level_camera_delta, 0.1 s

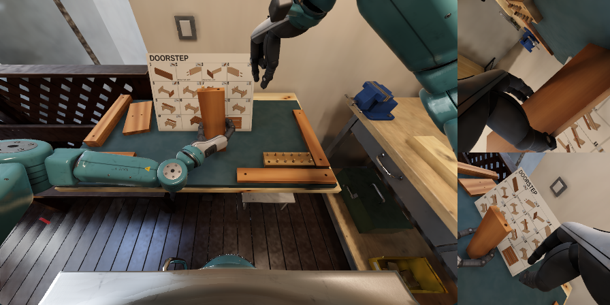R 75 175 362, 0 100 1, -42 -1 91, 7, tips 15 31 125, 15 63 126, 7 43 75. L -48 344 391, -8 -1 100, -100 0 -8, 68, tips 15 -5 125, 20 -88 125, 3 -89 125. Base. Head 0 52. Camera 509, 0 78 62, 100 0 0

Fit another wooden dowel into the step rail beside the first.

R542519494499500499501t500500500i500500500m500500500 L499503500499500500485t505455490i500531496m502516498 E500499
